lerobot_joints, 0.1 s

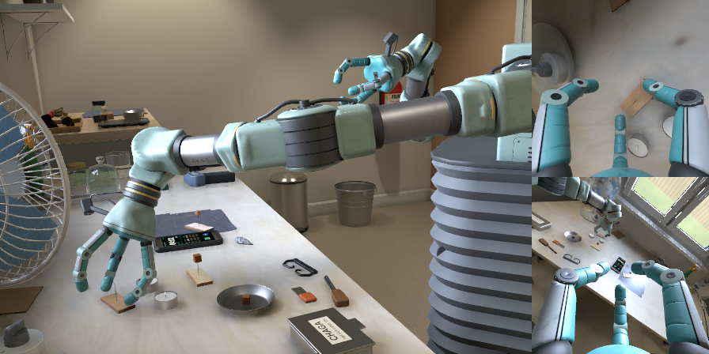R joints 63 27 -37 142 83 -91 153, 431 18 315, 51 81 -29, 85 -53 1, 37, tips 0 -27 147, 23 13 146, -23 13 146. L joints 82 41 -89 43 -148 91 -66, 646 572 37, 14 48 -87, 71 -66 -25, 71, tips 0 44 147, 37 -22 146, -37 -22 146. Torso joints 256. Camera 17 1154 407, 47 -85 -23, -88 -47 -4
{"right_j1.pos": 62.8, "right_j2.pos": 27.5, "right_j3.pos": -36.6, "right_j4.pos": 142.4, "right_j5.pos": 83.4, "right_j6.pos": -91.5, "right_j7.pos": 152.9, "right_grip.pos": 26, "right_thumb_x.pos": 0.0, "right_thumb_y.pos": -26.5, "right_thumb_z.pos": 146.5, "right_index_x.pos": 22.8, "right_index_y.pos": 13.2, "right_index_z.pos": 146.4, "right_middle_x.pos": -22.8, "right_middle_y.pos": 13.2, "right_middle_z.pos": 146.4, "left_j1.pos": 82.0, "left_j2.pos": 41.4, "left_j3.pos": -88.8, "left_j4.pos": 43.1, "left_j5.pos": -147.9, "left_j6.pos": 90.6, "left_j7.pos": -66.0, "left_grip.pos": 50, "left_thumb_x.pos": 0.0, "left_thumb_y.pos": 44.4, "left_thumb_z.pos": 146.9, "left_index_x.pos": 37.4, "left_index_y.pos": -21.6, "left_index_z.pos": 146.4, "left_middle_x.pos": -36.9, "left_middle_y.pos": -21.5, "left_middle_z.pos": 146.2, "t1.pos": 255.9}

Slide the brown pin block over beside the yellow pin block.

{"right_j1.pos": 62.8, "right_j2.pos": 27.5, "right_j3.pos": -36.6, "right_j4.pos": 142.5, "right_j5.pos": 83.4, "right_j6.pos": -91.5, "right_j7.pos": 153.0, "right_grip.pos": 26, "right_thumb_x.pos": 0.0, "right_thumb_y.pos": -26.2, "right_thumb_z.pos": 146.6, "right_index_x.pos": 23.0, "right_index_y.pos": 13.5, "right_index_z.pos": 146.5, "right_middle_x.pos": -23.0, "right_middle_y.pos": 13.5, "right_middle_z.pos": 146.5, "left_j1.pos": 84.0, "left_j2.pos": 42.2, "left_j3.pos": -88.3, "left_j4.pos": 43.8, "left_j5.pos": -146.6, "left_j6.pos": 92.8, "left_j7.pos": -66.6, "left_grip.pos": 50, "left_thumb_x.pos": 0.0, "left_thumb_y.pos": 44.1, "left_thumb_z.pos": 146.4, "left_index_x.pos": 37.1, "left_index_y.pos": -21.3, "left_index_z.pos": 146.4, "left_middle_x.pos": -37.2, "left_middle_y.pos": -21.7, "left_middle_z.pos": 146.2, "t1.pos": 255.9}
